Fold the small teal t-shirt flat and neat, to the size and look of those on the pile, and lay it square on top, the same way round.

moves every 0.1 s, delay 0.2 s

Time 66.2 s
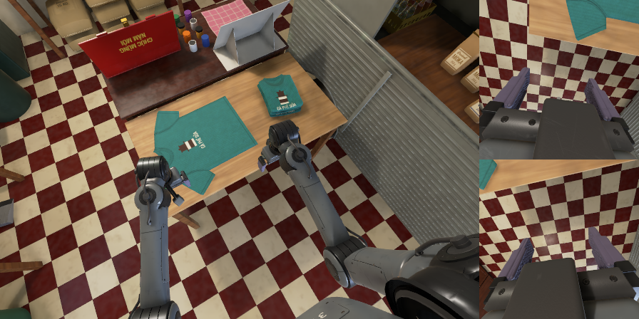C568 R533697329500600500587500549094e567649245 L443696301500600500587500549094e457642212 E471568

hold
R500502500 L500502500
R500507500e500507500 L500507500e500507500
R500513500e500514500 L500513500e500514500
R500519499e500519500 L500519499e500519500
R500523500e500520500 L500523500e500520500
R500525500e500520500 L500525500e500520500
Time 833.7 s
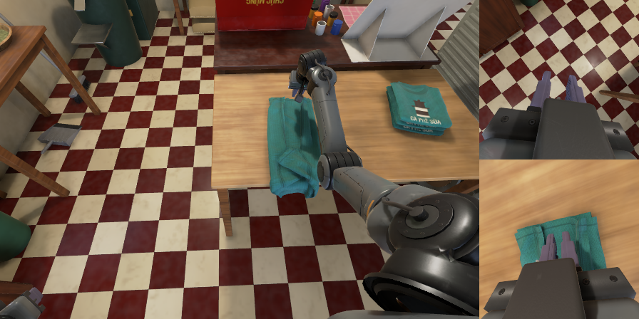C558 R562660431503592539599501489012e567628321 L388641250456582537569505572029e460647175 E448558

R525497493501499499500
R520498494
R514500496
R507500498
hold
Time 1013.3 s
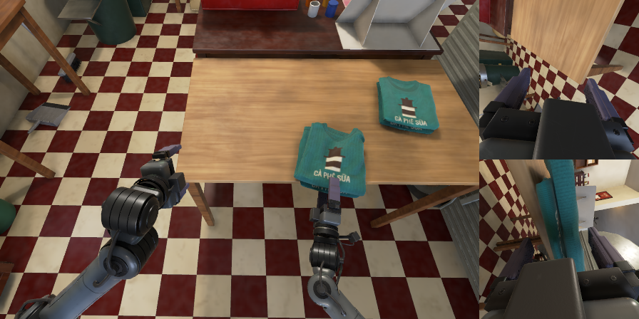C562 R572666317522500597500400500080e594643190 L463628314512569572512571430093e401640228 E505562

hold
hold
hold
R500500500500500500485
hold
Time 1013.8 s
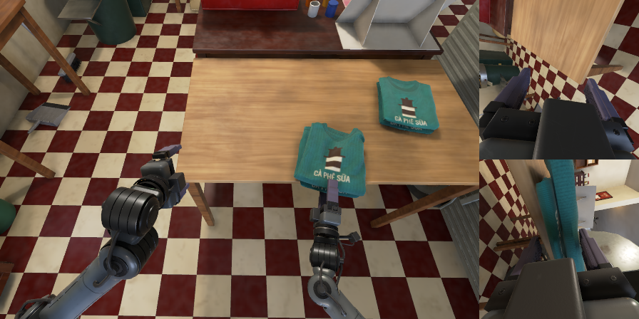C562 R572666317522500597500400500065e594643190 L463628314512569572512571430093e401640228 E505562

hold
hold
R500500500500500500490
hold
R500501500500500500490
hold
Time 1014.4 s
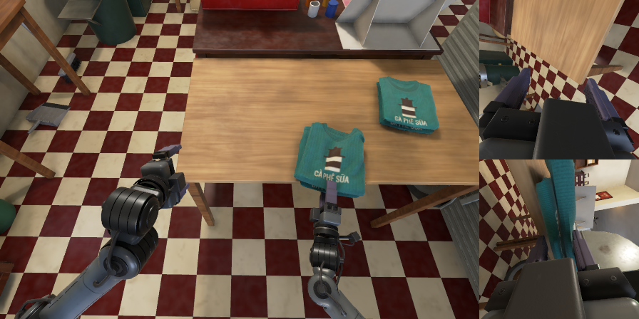C562 R572666317522500597500400500040e594643190 L463628314512569572512571430093e401640228 E505562

hold
R500500500500500500493
hold
hold
hold
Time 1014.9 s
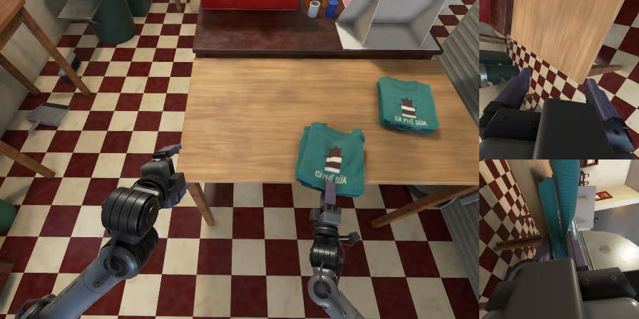C562 R572667317522500597500400500026e594643190 L463628314512569572512571430093e401640228 E505562

R500500500499500500489
hold
hold
hold
hold
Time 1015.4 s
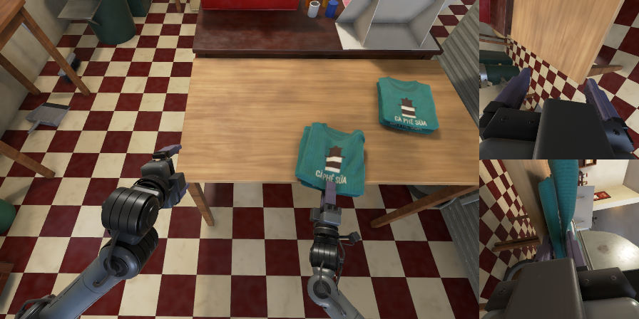C562 R572666317523498597500400498025e594643190 L463628314512569572512571430093e401640228 E505562

hold
hold
hold
hold
hold
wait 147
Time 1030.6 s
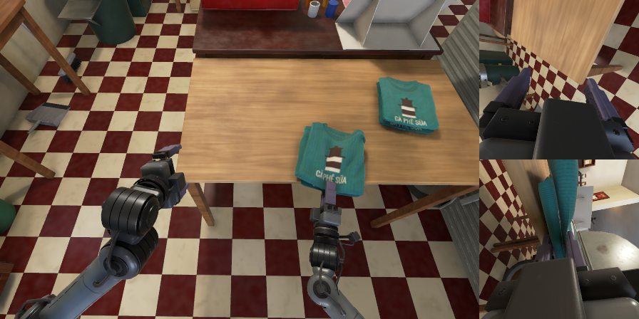C562 R572666318522497597499400497024e594643191 L463628314512569572513571430093e401640228 E505562

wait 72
R499503500498500501500
R499502500
R500500500
R500499499498500500500
R500498499
R500497499
R500495499
R500494499500500500500
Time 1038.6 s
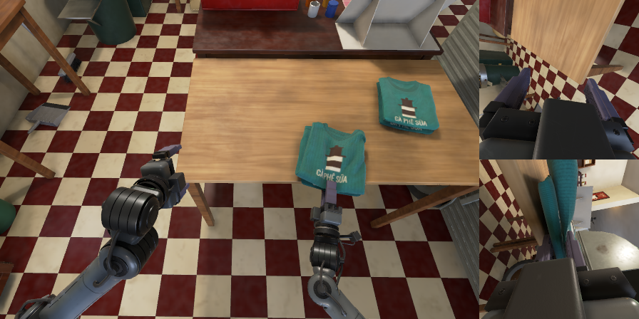C562 R572664318523498597500400498024e595643190 L463628314512569572512571430093e401640228 E505562

R500493499
R500491499
R500489499
R500487499
R500486499
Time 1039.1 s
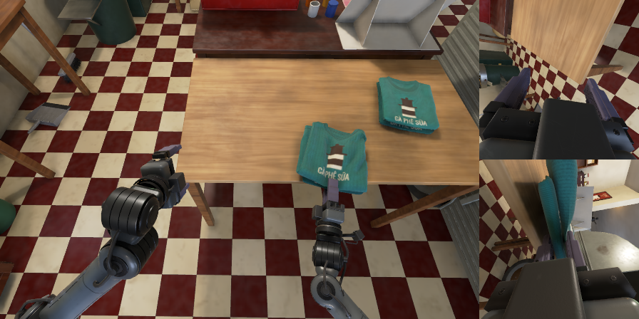C562 R572660318523500597500400500024e597642190 L463628314512569572512571430093e401640228 E505562

R499485499e505498502
R499485499
R500484499
R500484498
R499485498
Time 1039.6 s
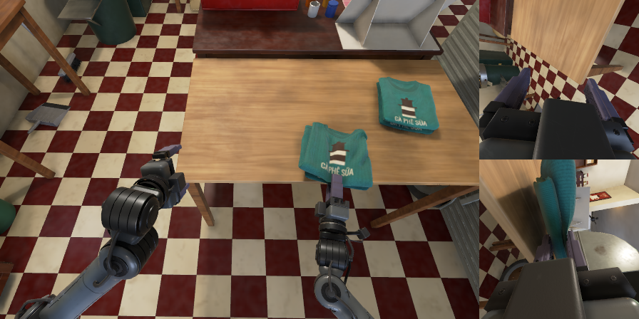C562 R572651318523501597500400501026e599640190 L463628315512568572513571430093e401640228 E505562

R499487498
R500491499
R500494499
hold
hold
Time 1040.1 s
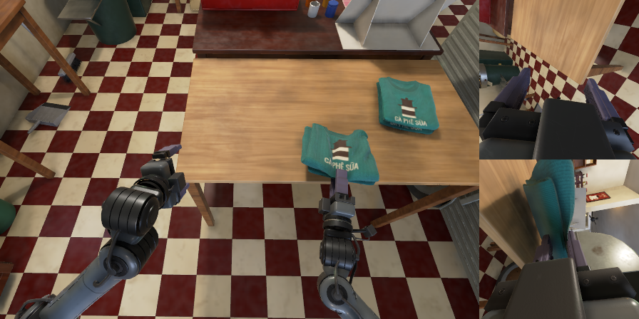C562 R572644318523501597500400501027e601640190 L463628315512568572513571430093e401640228 E505562

hold
hold
hold
hold
hold
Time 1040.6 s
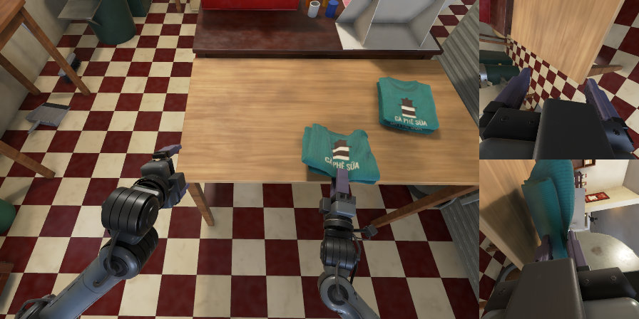C562 R572644318523500597500400500028e601640190 L463628314512569572512571430093e401640228 E505562

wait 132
R500501499
R500502499
R500503499
R499505498
R499506498
